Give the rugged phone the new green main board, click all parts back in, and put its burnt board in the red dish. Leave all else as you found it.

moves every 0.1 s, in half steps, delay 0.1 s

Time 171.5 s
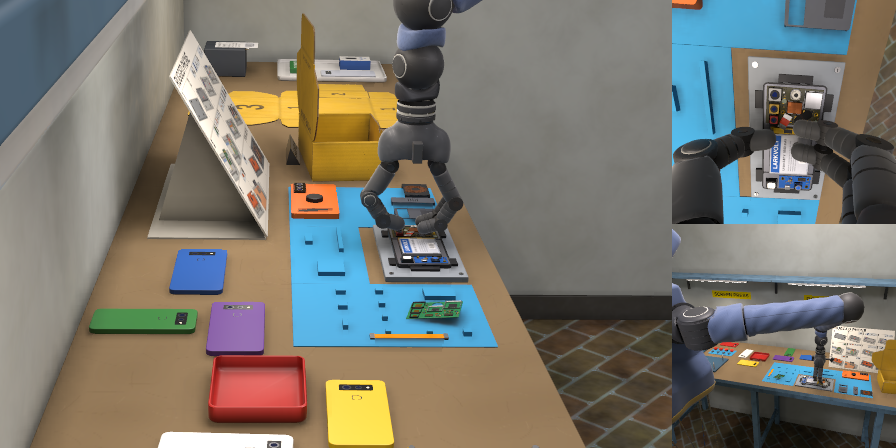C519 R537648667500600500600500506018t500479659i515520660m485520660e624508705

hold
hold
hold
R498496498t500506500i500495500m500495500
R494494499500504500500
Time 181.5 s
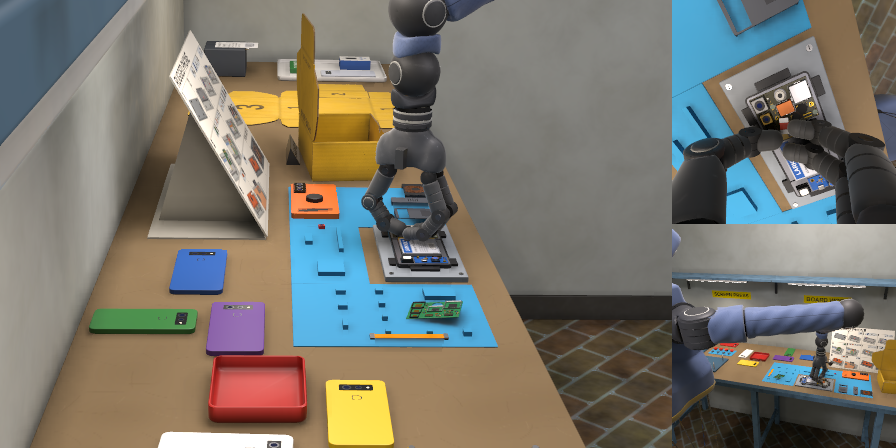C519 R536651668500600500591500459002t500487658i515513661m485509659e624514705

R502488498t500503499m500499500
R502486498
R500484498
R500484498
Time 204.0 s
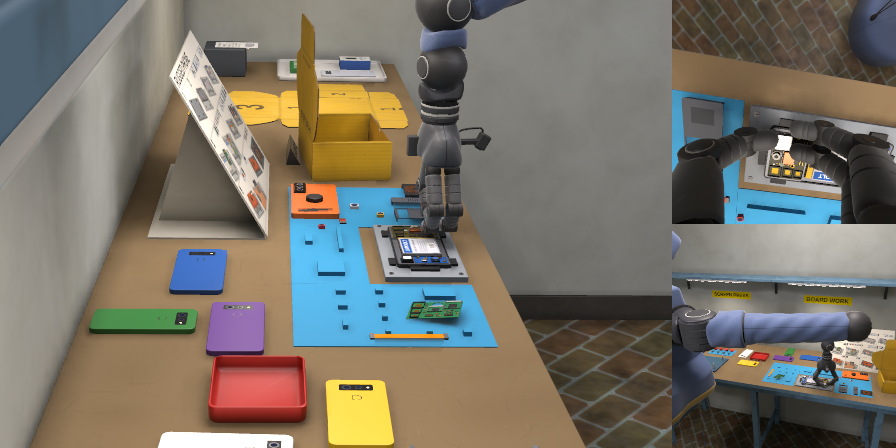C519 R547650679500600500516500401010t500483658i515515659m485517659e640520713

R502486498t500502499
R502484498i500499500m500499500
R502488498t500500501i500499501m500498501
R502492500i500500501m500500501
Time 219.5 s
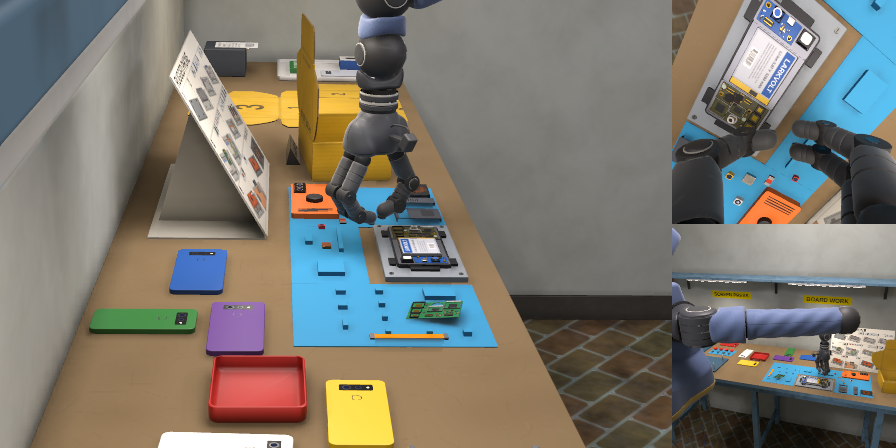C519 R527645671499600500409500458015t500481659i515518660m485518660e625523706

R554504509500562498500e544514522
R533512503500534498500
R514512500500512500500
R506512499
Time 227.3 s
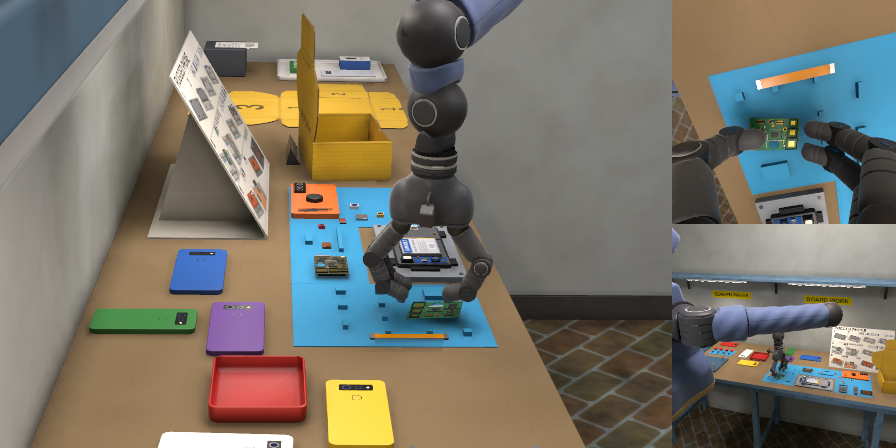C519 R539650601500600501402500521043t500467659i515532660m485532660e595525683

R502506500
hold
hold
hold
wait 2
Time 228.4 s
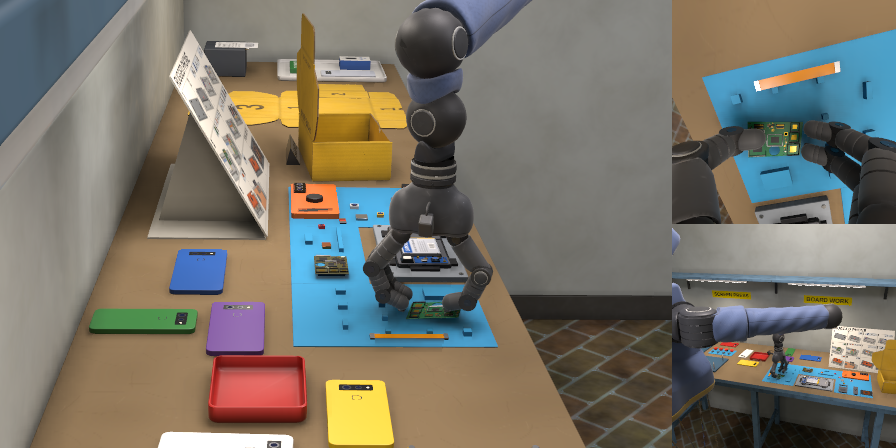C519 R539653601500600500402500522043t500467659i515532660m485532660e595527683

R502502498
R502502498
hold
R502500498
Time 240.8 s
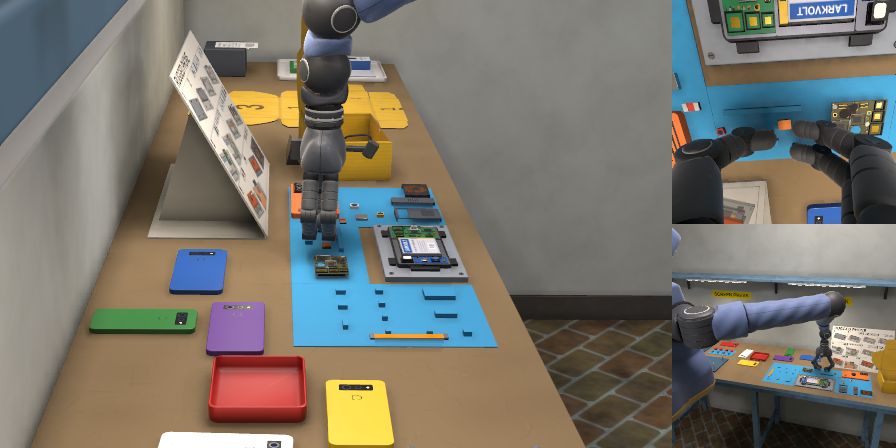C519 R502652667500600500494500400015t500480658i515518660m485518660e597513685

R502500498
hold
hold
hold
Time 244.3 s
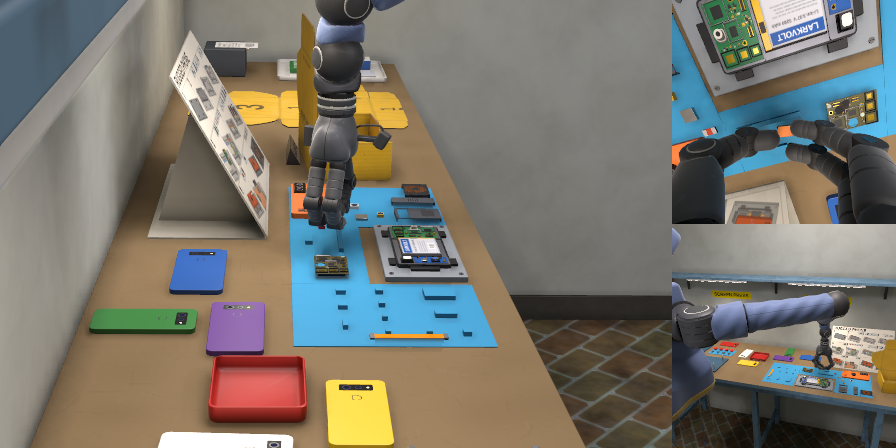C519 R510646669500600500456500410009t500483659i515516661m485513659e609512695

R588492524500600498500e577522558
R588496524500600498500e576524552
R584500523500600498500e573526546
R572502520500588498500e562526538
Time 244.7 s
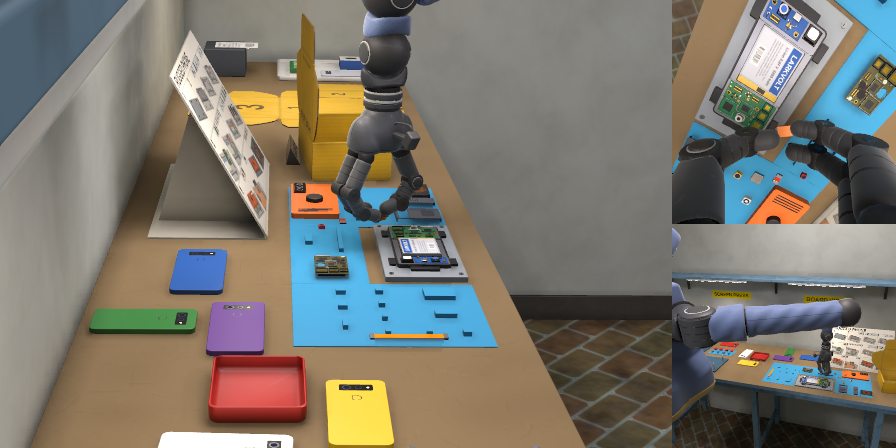C519 R529645675500600500408500462009t500483659i515516661m485513659e626516706

R557506514500574498500e546522526
R538512509500548498500e526516513
R517512504500520500500
R506510499
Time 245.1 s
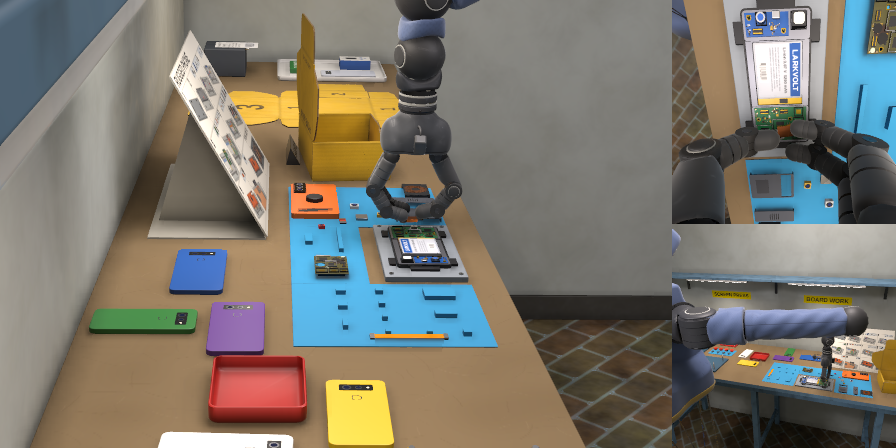C519 R539647678500600500400500507009t500483659i515516661m485513659e633519710

R503508495
R501502496
hold
hold
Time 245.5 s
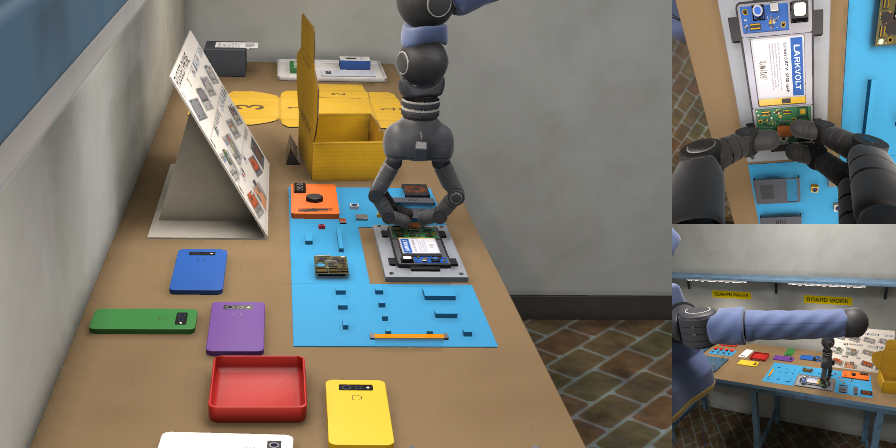C519 R539649678500600500400500507009t500483659i515516661m485513659e633519710

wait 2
R502500498507498507500
R501502496514498512500
R503504495518498516500
R503502495518498516500
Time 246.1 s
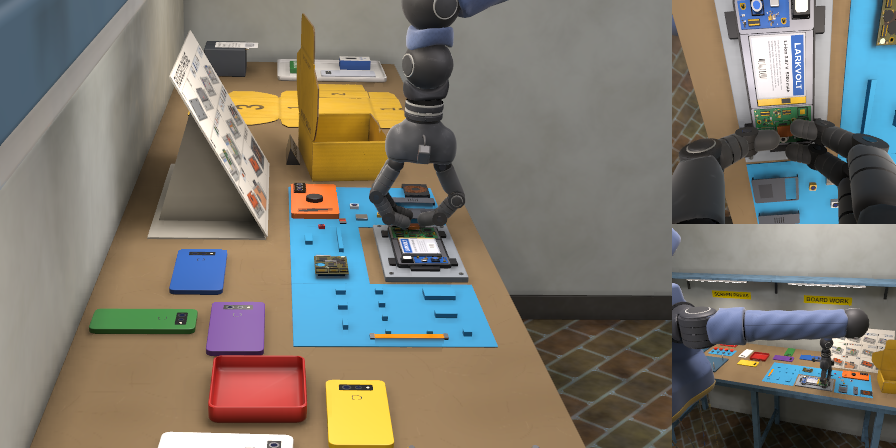C519 R539650678494600506400494506009t500483659i515516661m485513659e635520711

R504502497
hold
R504500497
R505500495
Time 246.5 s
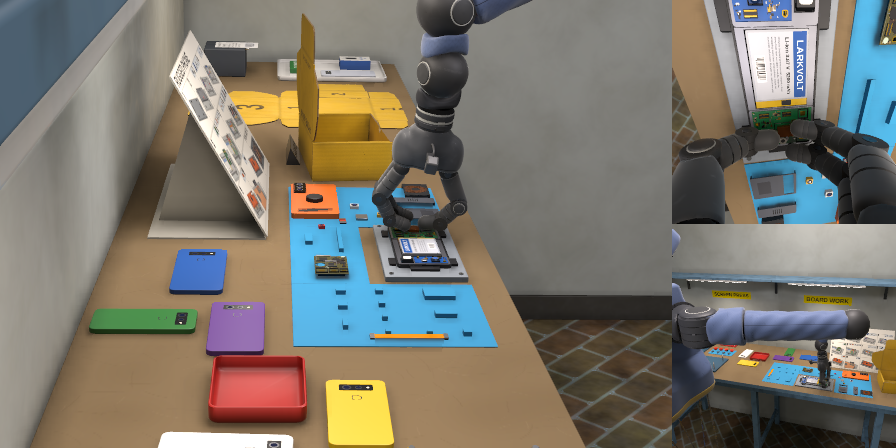C519 R539650678489599513401488504009t500483659i515516661m485513659e636520712

R505500495498500498500
R505500495495502495500
R504500497488502490500
R502500498484500488500
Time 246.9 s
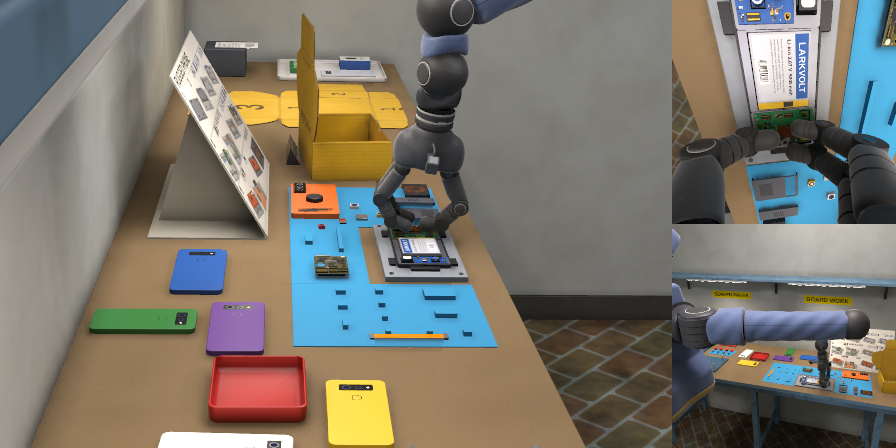C519 R540651677491599510401491506009t500484658i515517661m485513659e636520711

R500500500486500488500
R500500500488500490500
R502500498493500493500
hold
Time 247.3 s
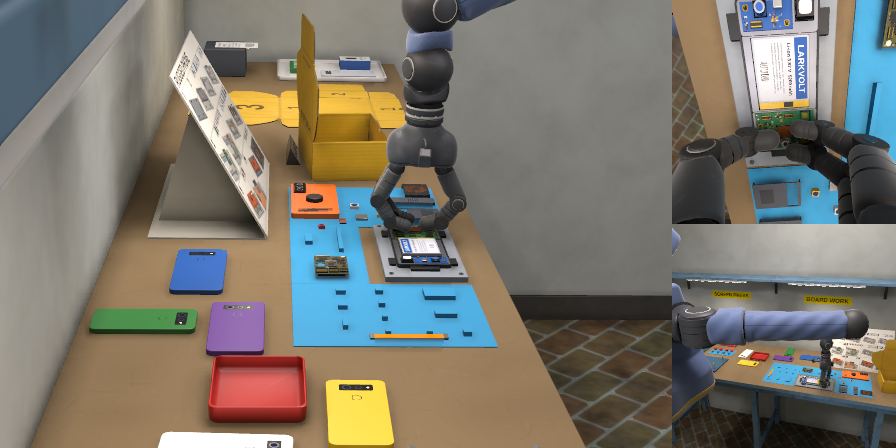C519 R540651677499600500400499506008t500483659i515516660m485512658e634521710

hold
Ri500497500
R502500498t500501500i500499500
R502498498t500499500i500501500m500501500
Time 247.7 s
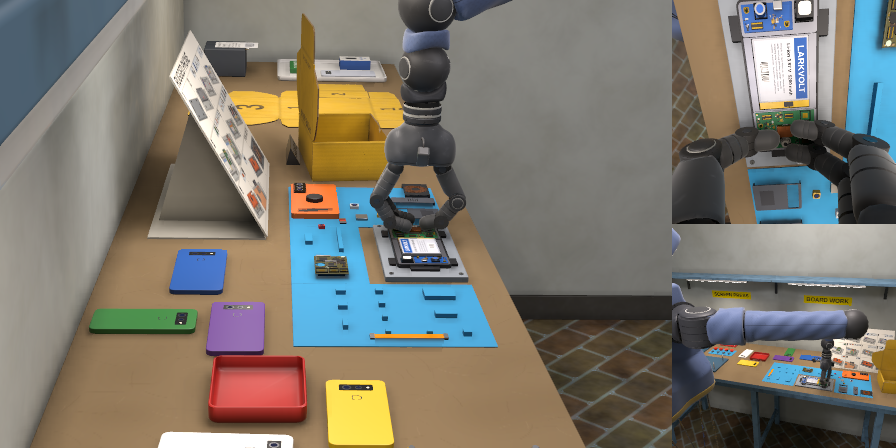C519 R540651677500600500400500506008t500484659i515517660m485512658e634521710

Rt500497500i500502500m500502500
Ri500503500m500503500
hold
hold
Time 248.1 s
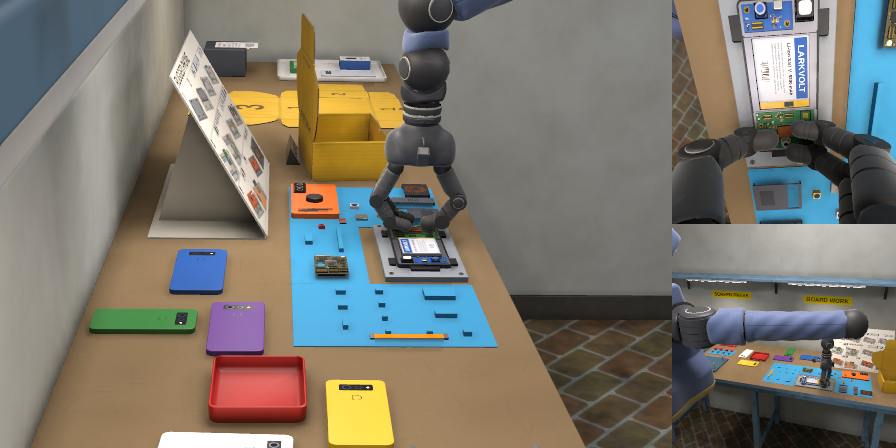C519 R540651677500600500400500506012t500481659i515518660m485514658e634521710

Rt500499500i500502500m500502500
Rt500499500
Ri500502501m500502501
R502494498
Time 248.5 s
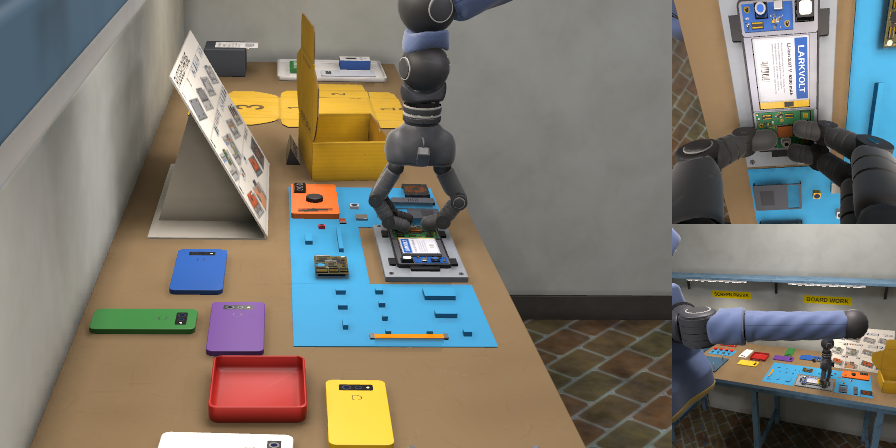C519 R540651677500600500400500506015t500480658i515520659m485515658e634521710

R502488498
R500484498i500500501m500502501e494494499
R500484498i500498500e496494499
R502486498e494496501
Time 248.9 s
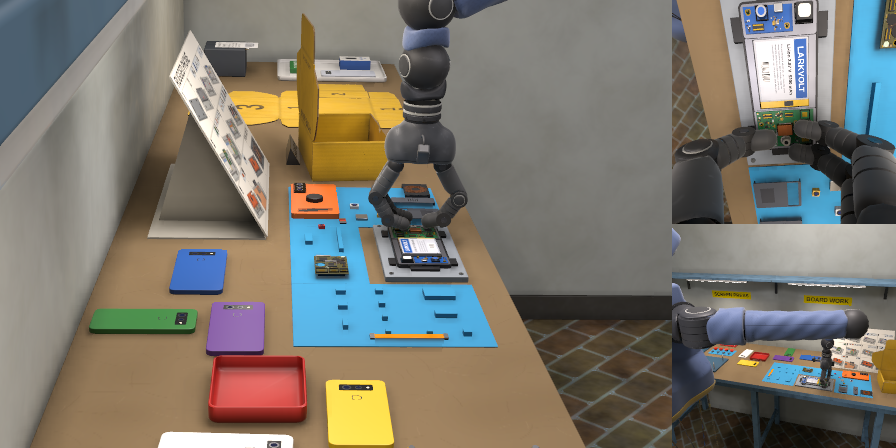C519 R540649677500600500400500506016t500480659i515521661m485517659e634519710

Rm500501501
hold
hold
hold
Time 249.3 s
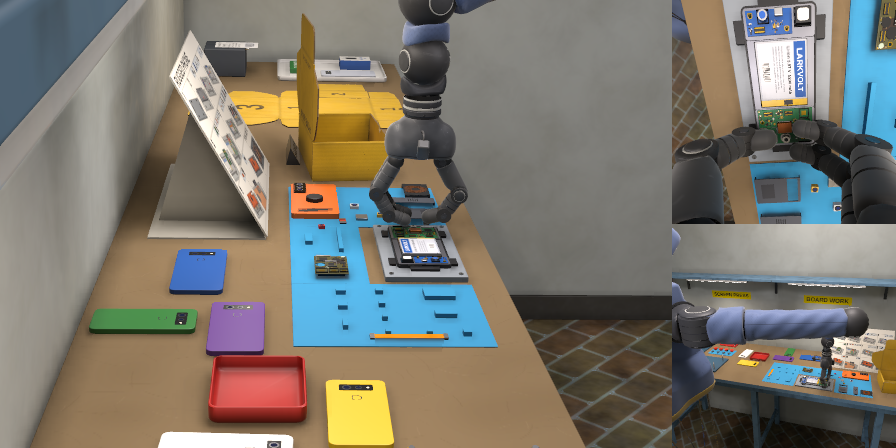C519 R540648677500600500400500506016t500480659i515519661m485518660e634519710

R502490498m500501500
R500484500500494500500
R491482509500462500500
R483484523500428500500
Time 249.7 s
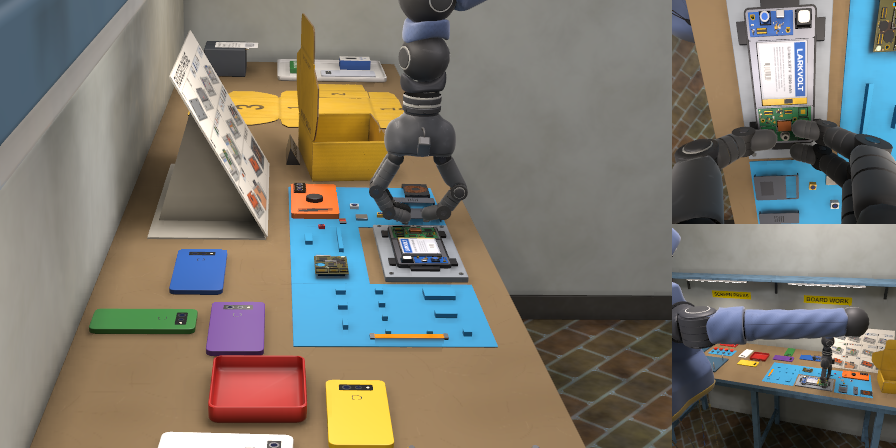C519 R539646678500600500400500495016t500480659i515519661m485519660e634518710

R473486536500412500500e478482489
R466490545502414502500e471480484
R461494552502414502500e472484486
R459496554500414502500e467488482
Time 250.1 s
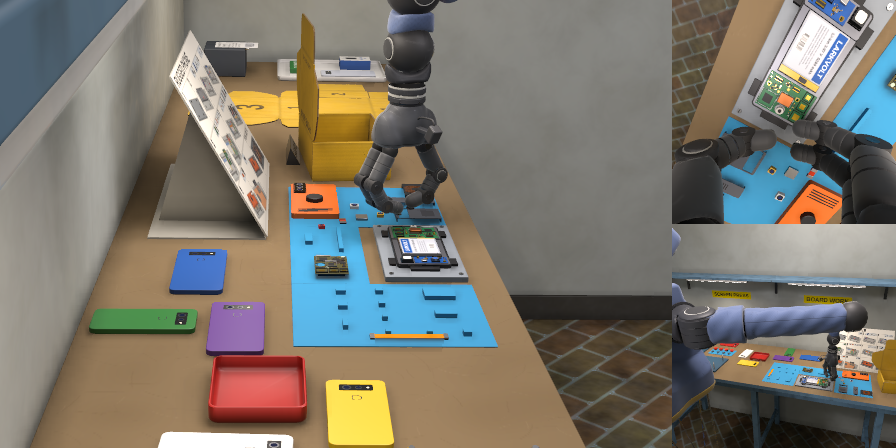C519 R532645688500600500423500436016t500480659i515519661m485519660e629514708

R459496554500416500500e460484477
R461504552502414502500e456490474
R462508548502412502500
R471514538500408502500
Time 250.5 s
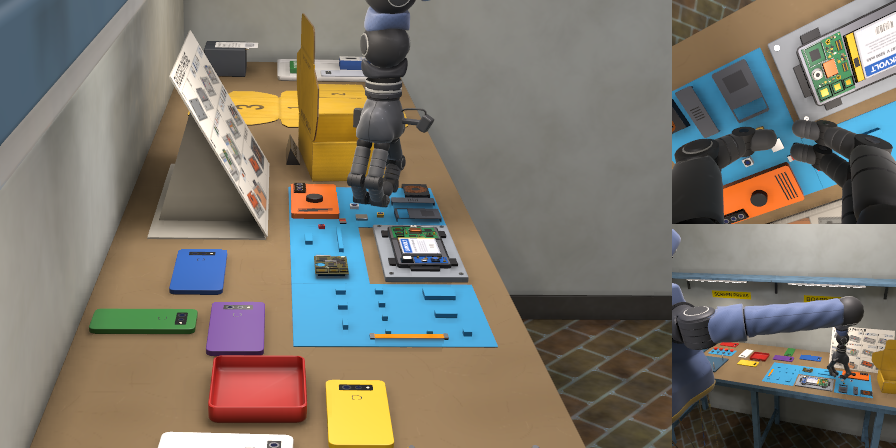C519 R523646699500600500475500403016t500480659i515519661m485519660e621510704

R483526523500410502500
R493522511502442502500
R500516502
R504510497e498526500
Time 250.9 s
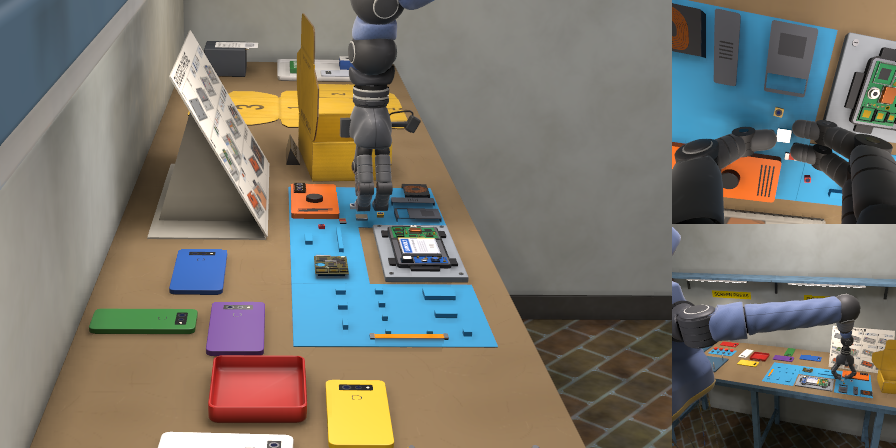C519 R521651703500600500518500402016t500480659i515519661m485519660e617511701

R502504498e500530502
hold
hold
hold
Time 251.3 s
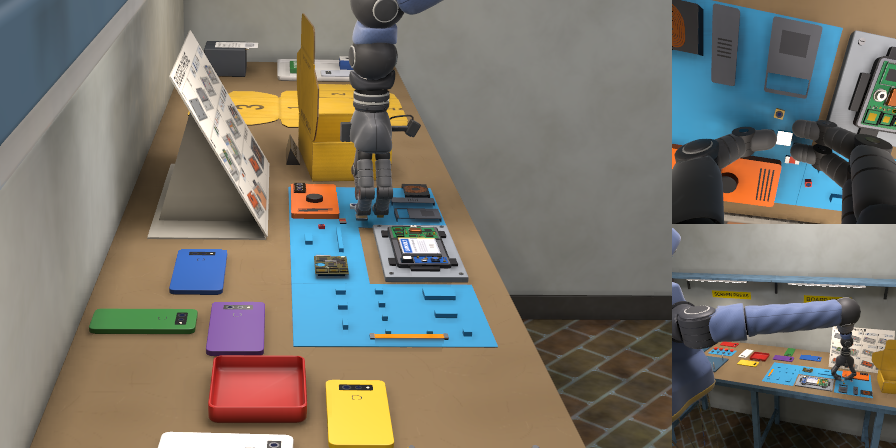C519 R521652703500600500518500402016t500480659i515519661m485519660e618514702

hold
hold
R504506497
R504512497
R504512497
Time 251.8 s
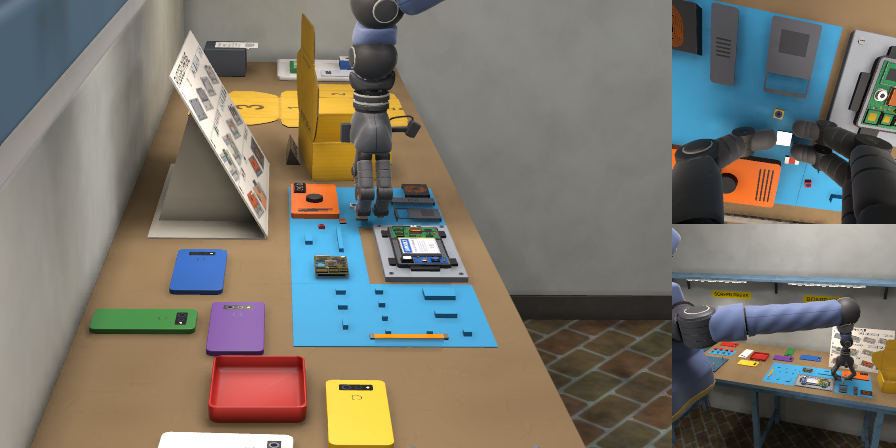C519 R521654703500600500517500402016t500480659i515519661m485519660e618515701

R502504498
R502500498
hold
hold
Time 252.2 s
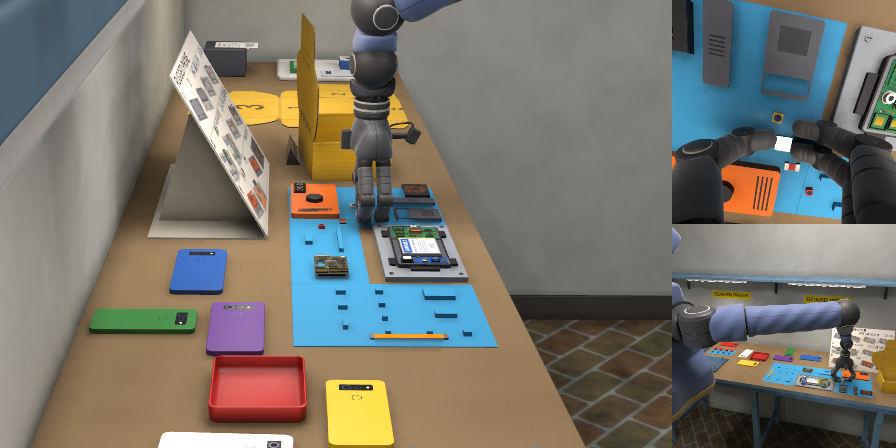C519 R521655703500600500517500402016t500480658i515518660m485519660e618516701

hold
Rt500501500i500499499
Rt500502499i500498499m500498499
Rt500503500i500496500m500497500
Rt500501500i500499500m500499500
Rt500502499i500498499m500498499
hold
R502494498t500503499
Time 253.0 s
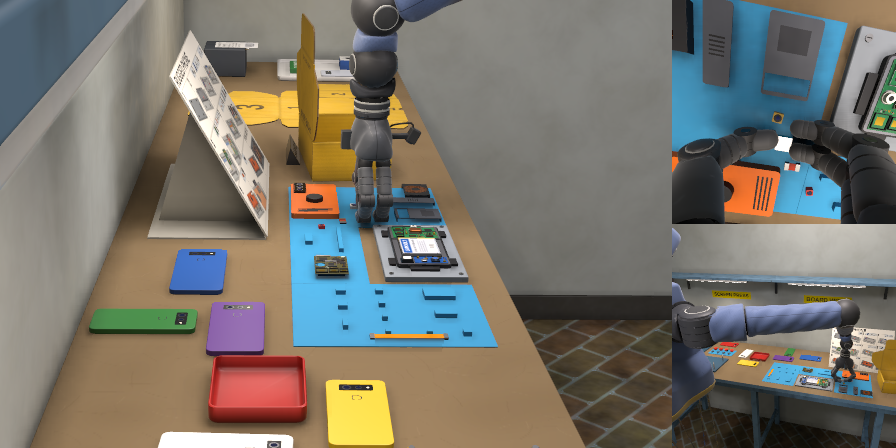C519 R521655703500600500517500402012t500482658i515516659m485517660e618515701

R502492498i500499500
R502490498t500502499m500497499
R502486498t500502499i500499500
R502484498
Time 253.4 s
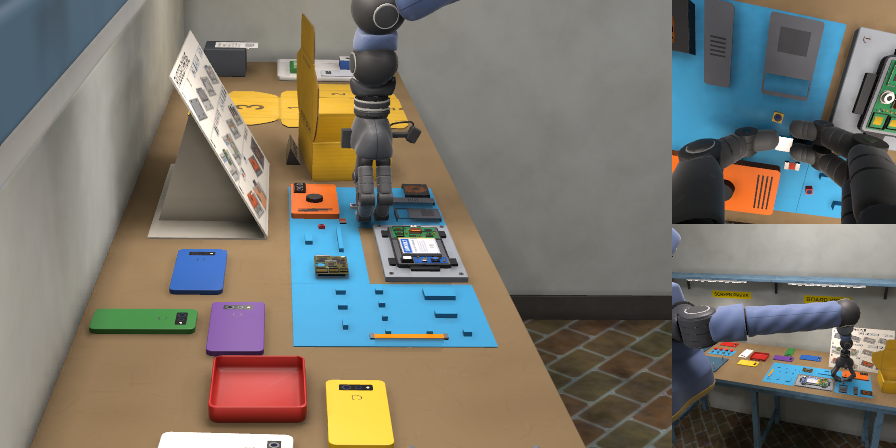C519 R521654703500600500517500402011t500483658i515515659m485518660e618515702

R502484498
R502488498m500496499
hold
hold
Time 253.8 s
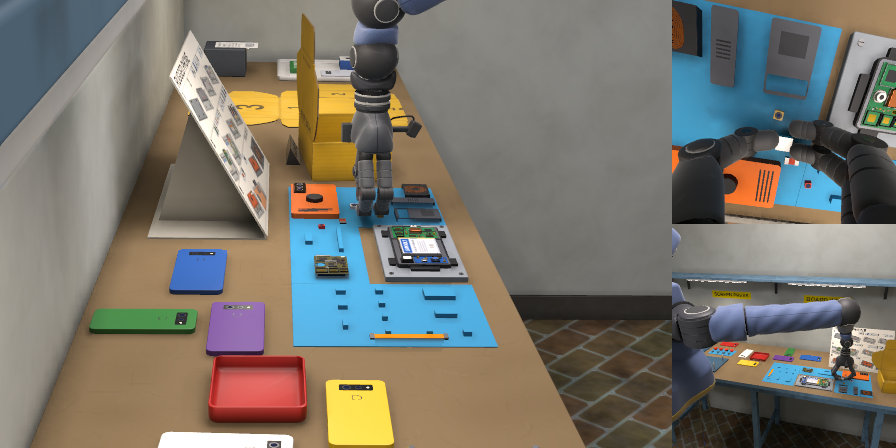C519 R521652703500600500517500402011t500483658i515514659m485518660e618514702

R501496496
hold
hold
R502490498
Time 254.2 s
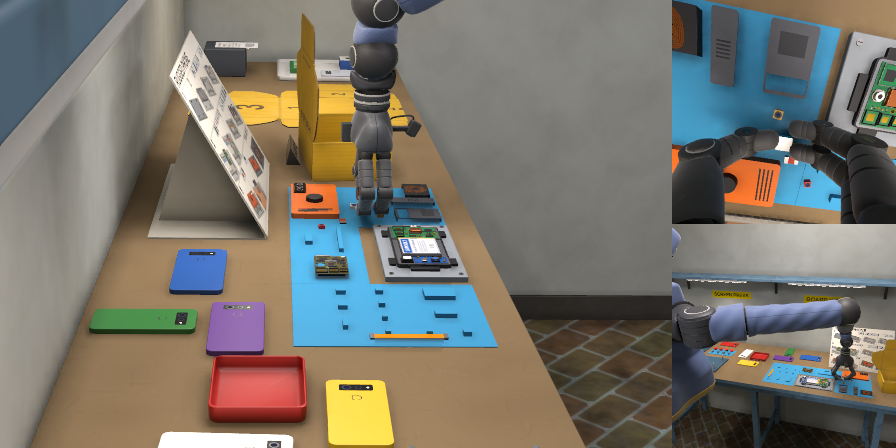C519 R521652703500600500517500402011t500483658i515514659m485518661e618514702

R503482495
R511470490
R522464481500498500500
R538468466
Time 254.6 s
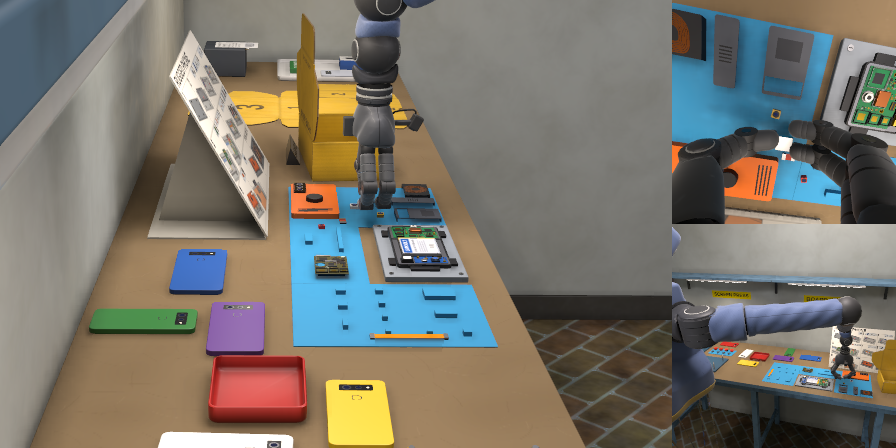C519 R523647701500600500518500402011t500483658i515514659m485518661e621511704

R554478450e537488521
R564488440e535492519
R568492436e539498521
R568498438e537502519
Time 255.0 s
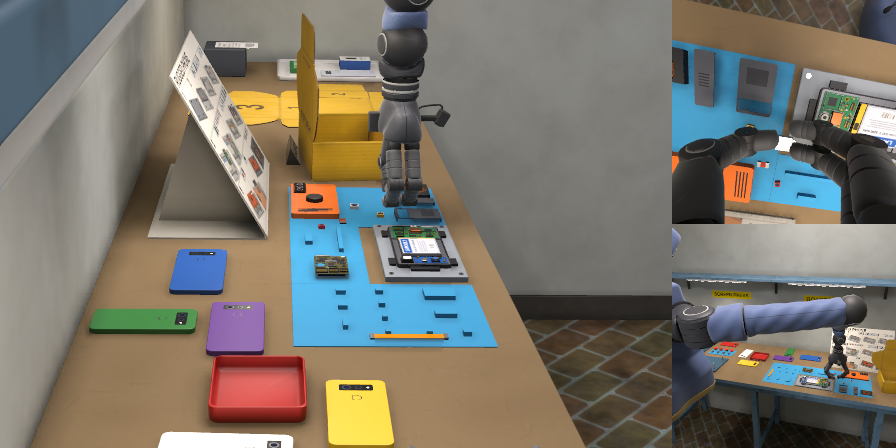C519 R535644690499600501518501402011t500483658i515514659m485518661e631508709

R565502442
R548502455
R537508464
R521512479
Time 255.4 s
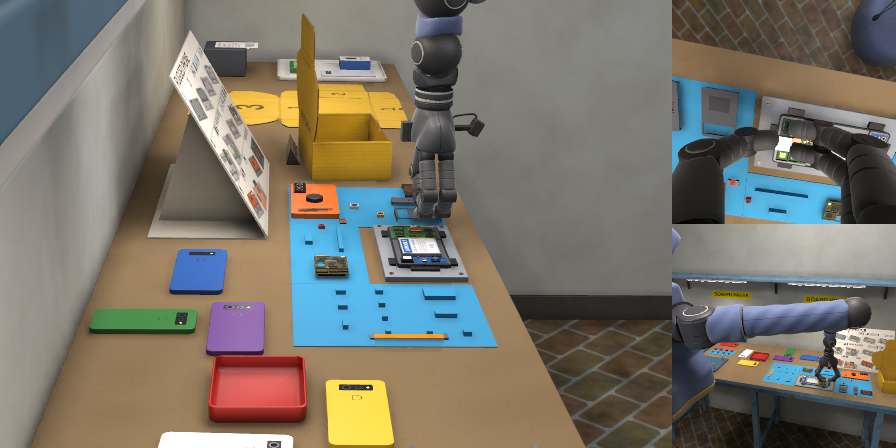C519 R546646680500600501518501402011t500483658i515514659m485518661e637509712

R511512490
R504510497
R502506498
hold
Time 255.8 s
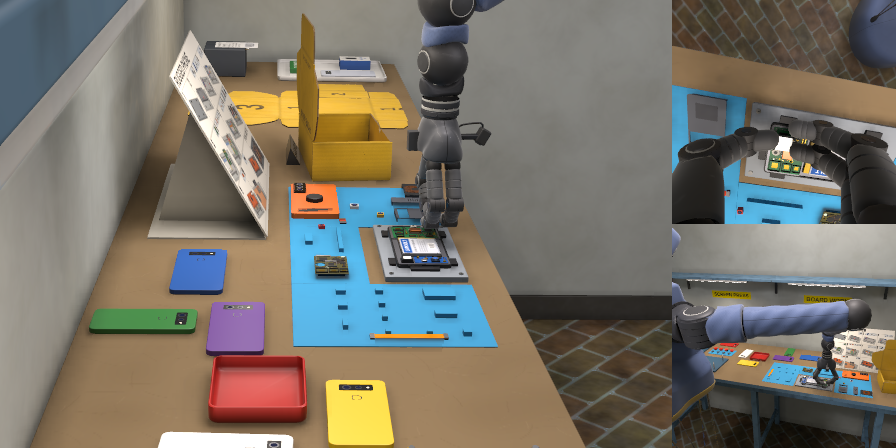C519 R547649679500600500518500402011t500483658i515514659m485518661e637511712

hold
hold
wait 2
R502498500492498503500
R502502500485498506500i500499500m500495497
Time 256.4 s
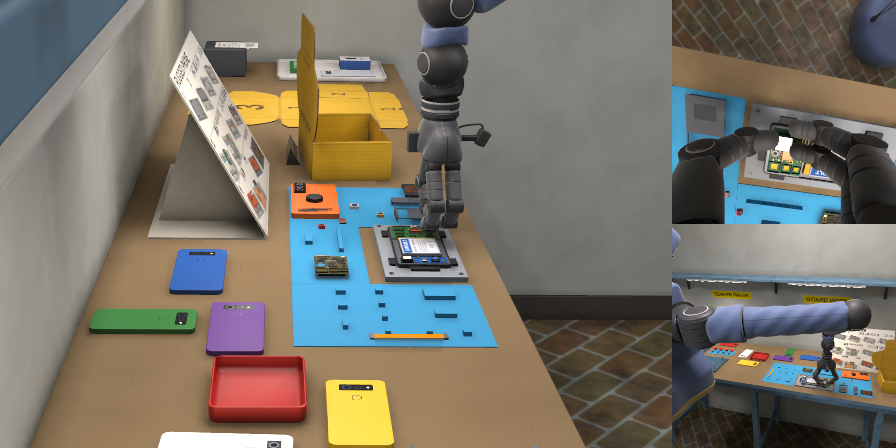C519 R547649679499600498519498402011t500483658i515514659m485518661e638511712

R502504502481498509500
R502504502483498508500
R502502500489500506500
R502500498
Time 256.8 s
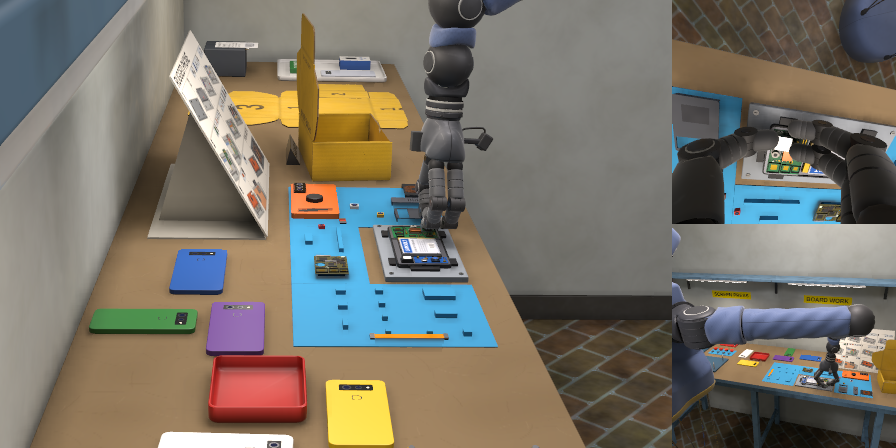C519 R547651679495599487520488403011t500482659i515514659m485517660e645514715

R502498498
R504500499
R506500501504500499500
R506500503508500499500e487492496
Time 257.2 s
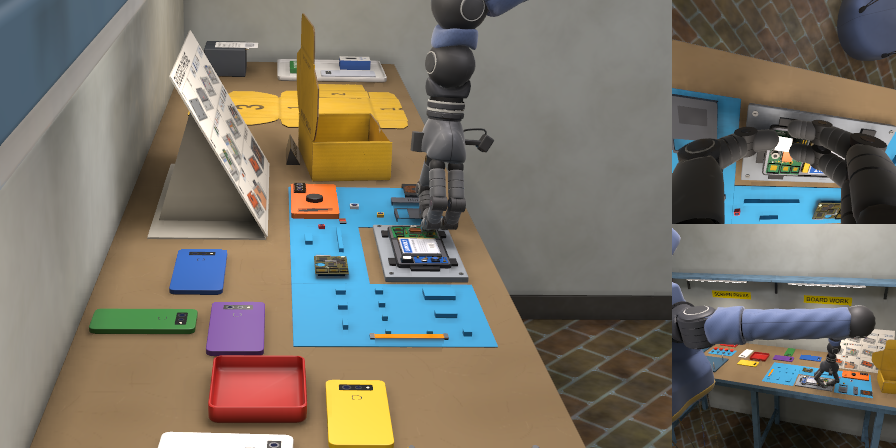C519 R548651679494599487520489403011t500483658i515514659m485518660e646514715

R504498499512500496500e472492488
R502498498515500492500
R501498496515500492500
R499496496513500494500
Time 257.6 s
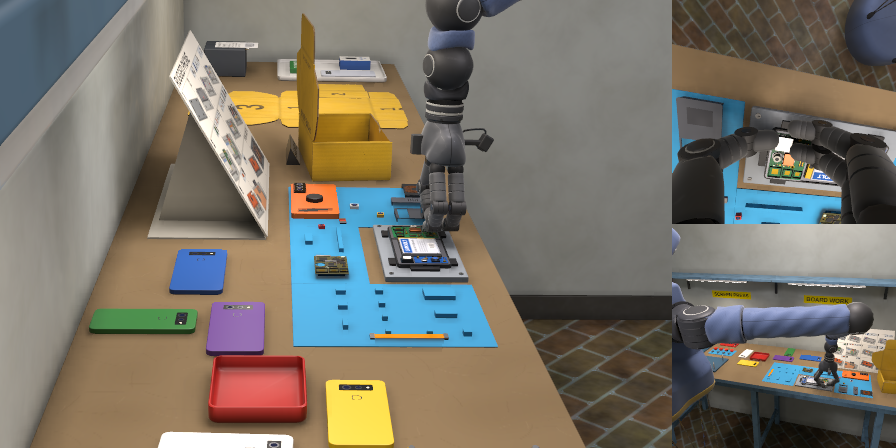C519 R548651680499600496520497402011t500483658i515514659m485518660e639512713

R502496498
hold
R502496498
Rt500502500
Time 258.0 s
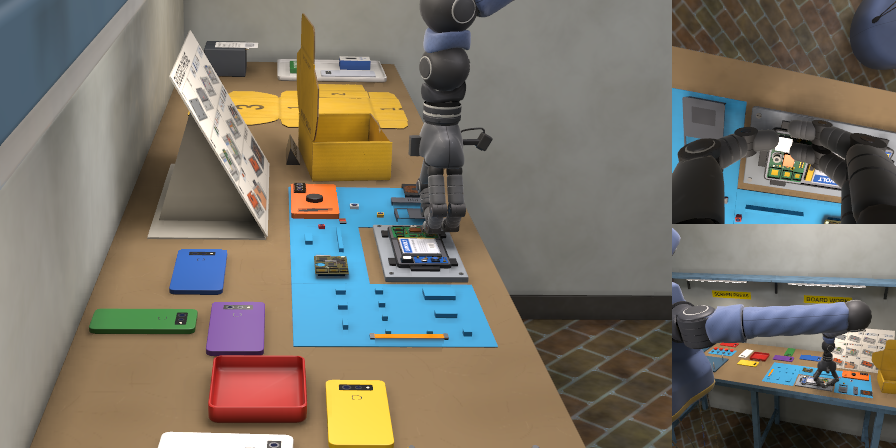C519 R548651680500600500519500402011t500483658i515514659m485518660e637511712

Rm500496499
Rt500501500m500499500
Rt500499500i500501500m500501500
Rt500498499i500503500m500503500
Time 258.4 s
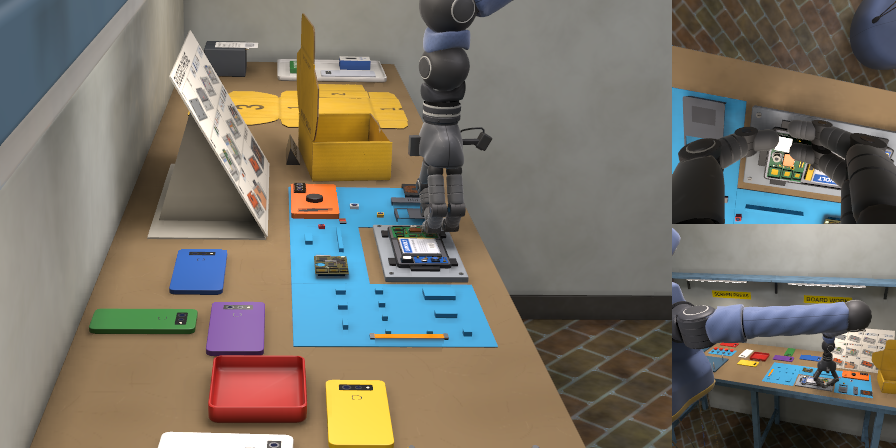C519 R548651680500600500519500402011t500483659i515514659m485518660e637511712

Rt500497500
Rm500501500
Rt500498500i500502500
Ri500503501
hold
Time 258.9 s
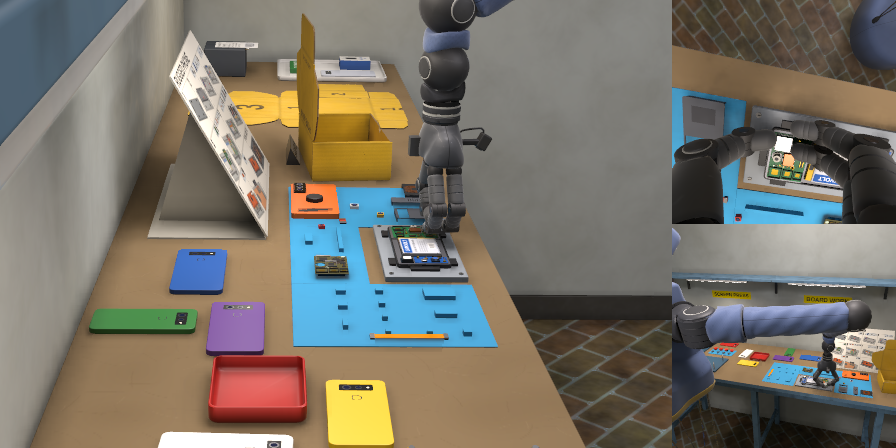C519 R548651680500600500519500402017t500479658i515517659m485520660e637511712

R502494498
R502492498
R502488498
R502486498
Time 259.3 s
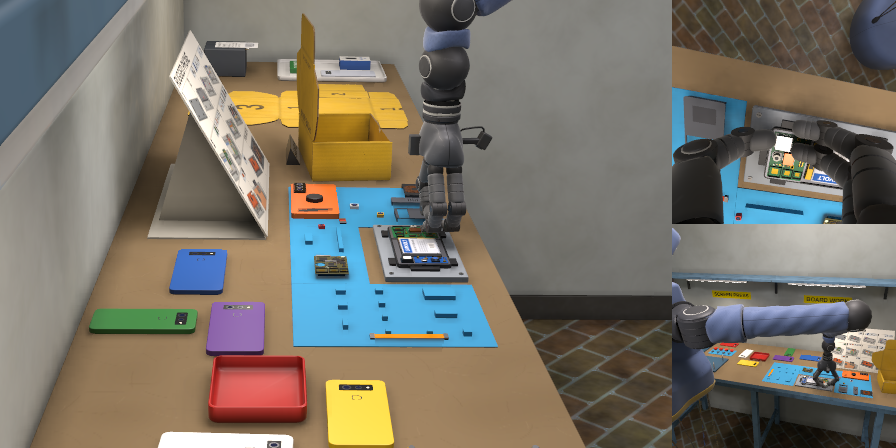C519 R548650680500600500519500402018t500479658i515519660m485520660e638511712

R502484498
R502486498
hold
hold
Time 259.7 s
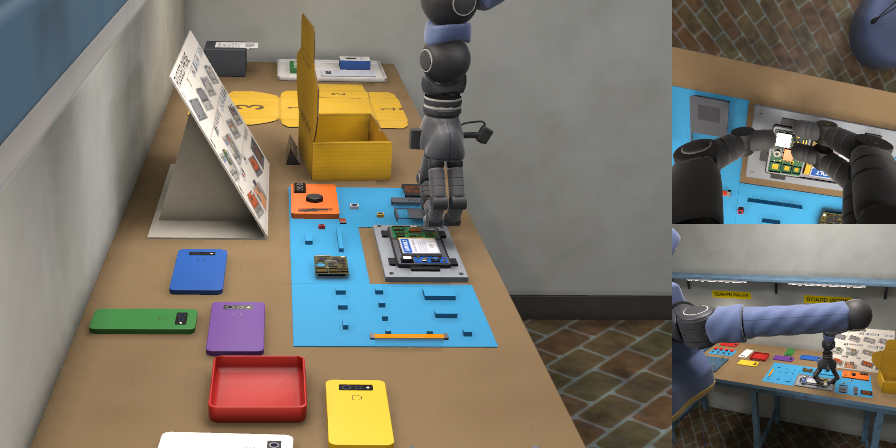C519 R548648680500600500519500402018t500479658i515519660m485520660e638510712

hold
R502490498t500501500
R498484500502502500500t500503499i500498499m500498499
R490480512502506500500t500504500i500497500m500497500
R477484525500510500500t500501500i500499500m500499500
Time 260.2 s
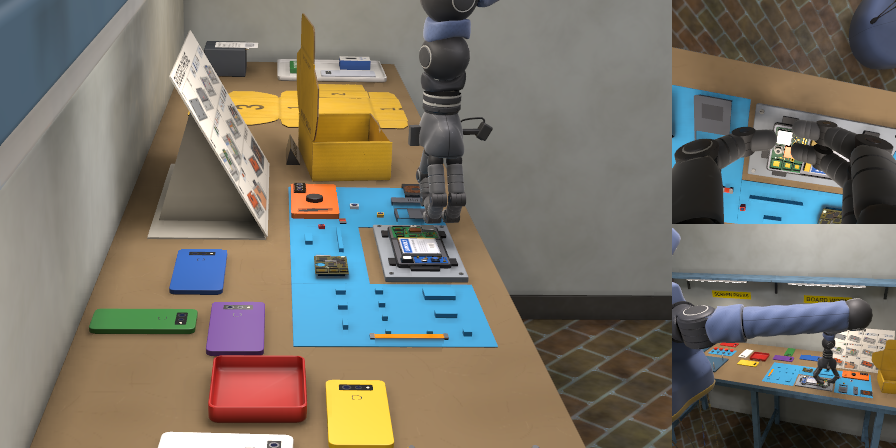C519 R547646681500600500518500402014t500482658i515518659m485518660e638510712

R463488541500514500500t500502499i500498499m500498499
R453492553500518500500t500499500i500500501m500499500e470502486
R446496560500520500500t500501500i500499500m500498500e461502481
R440496565500520500500t500501501i500498501m500498501
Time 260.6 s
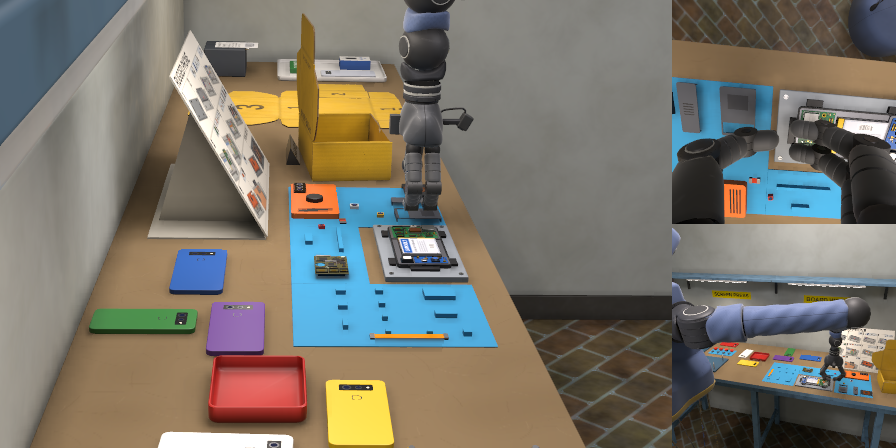C519 R537645692500600499505499400012t500482658i515517660m485517660e633509710

R444500562502520500500t500501500i500499500m500499500
R450504558502518502500t500501501i500499500m500499500
R463516541502516502500t500501499i500499499m500499499
R478524527502512502500t500499500i500499500m500500501
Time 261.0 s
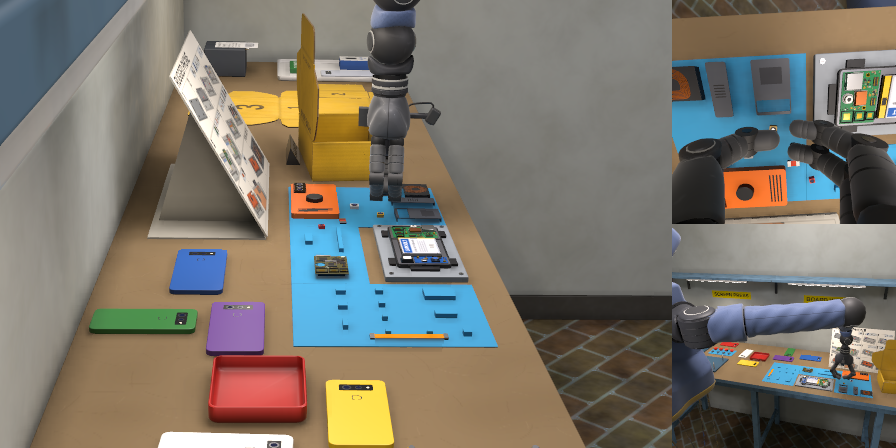C519 R527647704501600499492499400009t500484658i515515660m485515660e625512706

R490522512502508502500t500500501m500499500
R498516502t500500501
R502510498
R501504496
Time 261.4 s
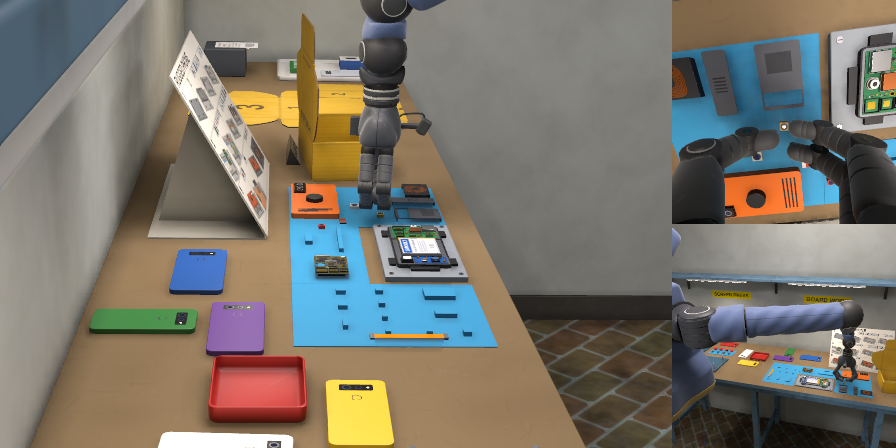C519 R525652706500600500488500401009t500483659i515515660m485515660e623515705

hold
hold
R502496498
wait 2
R502506502500512500500
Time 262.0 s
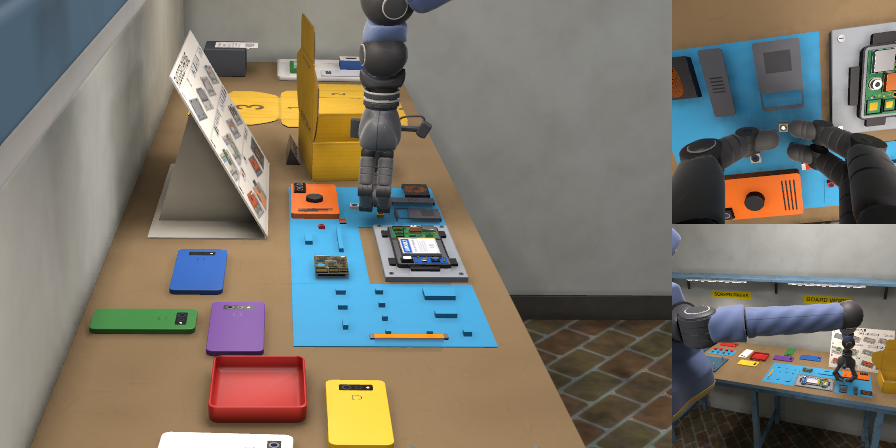C519 R525652706500600500489500401009t500484659i515515660m485515660e623516705

R501514504500524500500
R500512502500520500500
R502506498
hold
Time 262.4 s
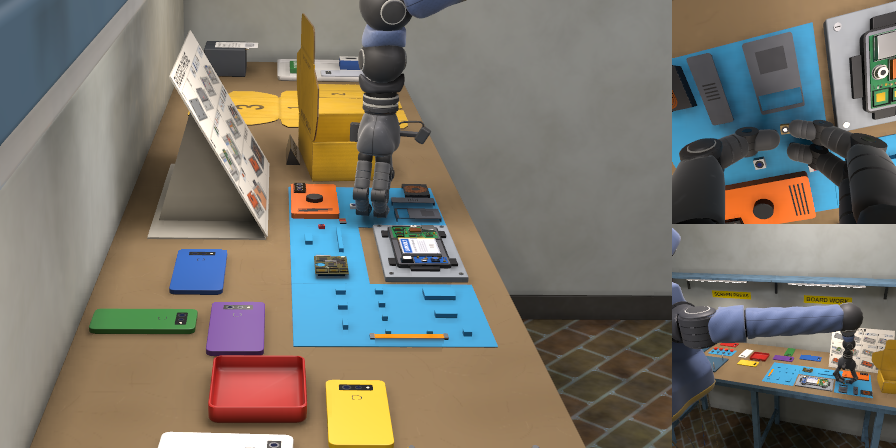C519 R525655707500600500477500403009t500484659i515515660m485515660e623518705

hold
hold
hold
Rt500504500i500496500m500496500
Rt500505500i500495500m500495500
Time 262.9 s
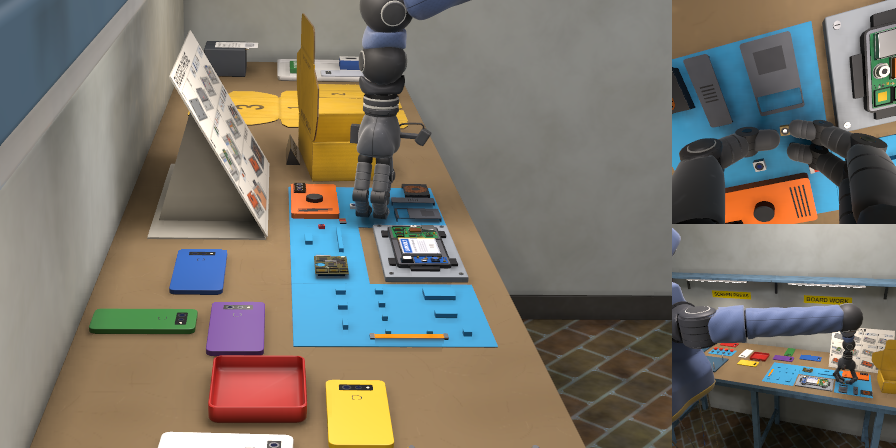C519 R525655707500600500477500403007t500484659i515514660m485514660e623518705

Rt500505500i500495500m500495500
Rt500499499i500500499m500495500
Rt500501498i500498498m500500499
Rt500503497i500496497m500500499
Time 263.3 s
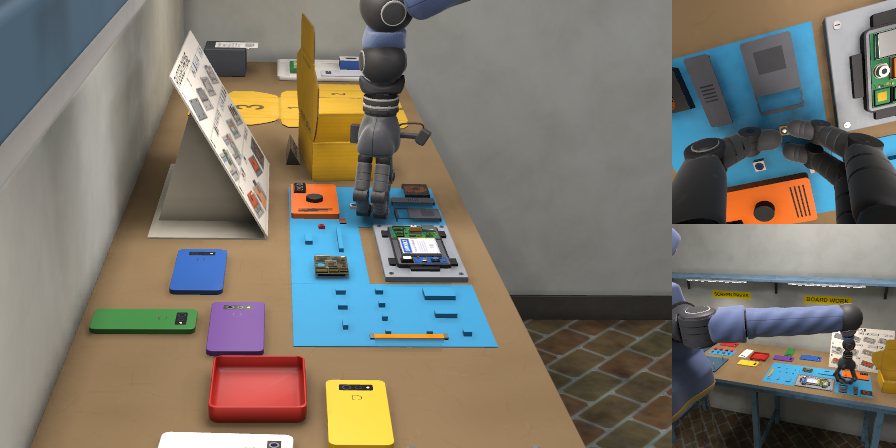C519 R525655707500600500477500403003t500486659i515513660m485509660e623518705

Rt500504498m500500499
R502494498e489498495
R502492498
R502486498
